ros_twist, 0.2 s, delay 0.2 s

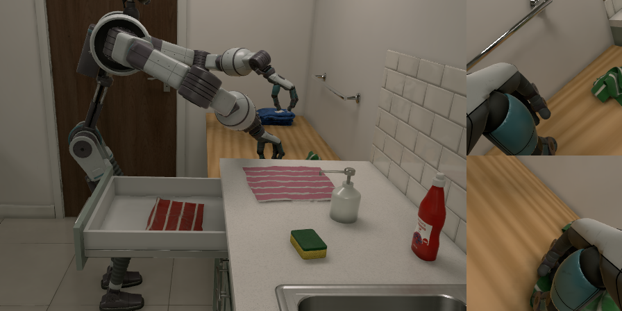R 681 -269 823, 8 2 -100, 97 22 8, 26, tips 22 34 153, 30 80 154, 6 82 154. L 810 -71 1029, 9 -4 -100, -91 40 -9, 30, tips 21 -33 153, 30 -83 155, 6 -83 154. Base. Camera 31 -2035 1503, 25 91 -33, 97 -25 5

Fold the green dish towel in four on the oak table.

right_twist: {linear: {x: 0.002, y: -0.010, z: 0.000}, angular: {x: -0.03, y: 0.04, z: -0.34}}
right_gripper: {position: 0.021}
right_thumb: {thumb_x: -0.005, thumb_y: -0.017, thumb_z: 0.003}
right_index: {index_x: 0.000, index_y: 0.007, index_z: 0.006}
right_middle: {middle_x: 0.000, middle_y: 0.001, middle_z: 0.005}
left_twist: {linear: {x: 0.000, y: 0.000, z: 0.000}, angular: {x: 0.00, y: 0.00, z: 0.00}}
left_gripper: {position: 0.030}
left_thumb: {thumb_x: 0.000, thumb_y: 0.000, thumb_z: 0.000}
left_index: {index_x: 0.000, index_y: 0.000, index_z: 0.000}
left_middle: {middle_x: 0.000, middle_y: 0.000, middle_z: 0.000}
cmd_vel: {linear: {x: 0.000, y: 0.000}, angular: {z: 0.00}}
